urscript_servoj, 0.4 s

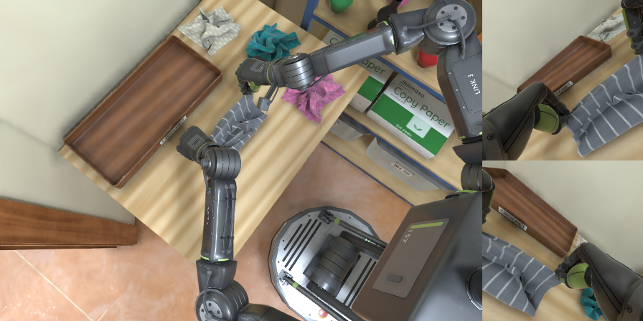R joints 104 39 -116 93 -118 49 -109, 605 -177 96, 5 5 -100, 100 0 6, 0, tips 15 42 125, 22 49 125, 5 48 126, -13 47 122, -28 49 109. L joints 66 17 -63 83 36 -77 50, 608 24 81, 4 -5 -100, -99 12 -4, 0, tips 15 -35 124, 19 -48 125, 5 -46 125, -12 -47 122, -28 -49 110. Torso joints 380. Base. Camera 375 176 933, 14 -21 -97, -81 -59 1
servoj([1.8161, 0.6792, -2.0310, 1.6296, -2.0638, 0.8541, -1.9044]) # right
rq_move(255) # right
set_thumb([0.015, 0.042, 0.125]) # right
set_index([0.022, 0.049, 0.125]) # right
set_middle([0.005, 0.048, 0.126]) # right
set_ring([-0.013, 0.047, 0.122]) # right
set_little([-0.028, 0.049, 0.109]) # right
servoj([1.1589, 0.2891, -1.0962, 1.4442, 0.6241, -1.3492, 0.8758]) # left
rq_move(255) # left
set_thumb([0.015, -0.035, 0.124]) # left
set_index([0.019, -0.048, 0.125]) # left
set_middle([0.005, -0.046, 0.125]) # left
set_ring([-0.012, -0.047, 0.122]) # left
set_little([-0.028, -0.049, 0.110]) # left
set_torso([0.380])
set_base([0.000, 0.000, 0.0000])

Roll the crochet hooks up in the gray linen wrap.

servoj([1.8405, 0.7176, -2.0292, 1.7027, -2.0650, 0.8777, -1.8998]) # right
set_thumb([0.016, 0.059, 0.119]) # right
set_index([0.020, 0.040, 0.121]) # right
set_middle([0.005, 0.042, 0.123]) # right
set_little([-0.027, 0.049, 0.109]) # right
servoj([1.1518, 0.3139, -1.0900, 1.5073, 0.6438, -1.3760, 0.8679]) # left
rq_move(254) # left
set_thumb([0.017, -0.051, 0.119]) # left
set_index([0.019, -0.037, 0.120]) # left
set_middle([0.005, -0.042, 0.123]) # left
set_base([0.000, 0.000, 0.0002])
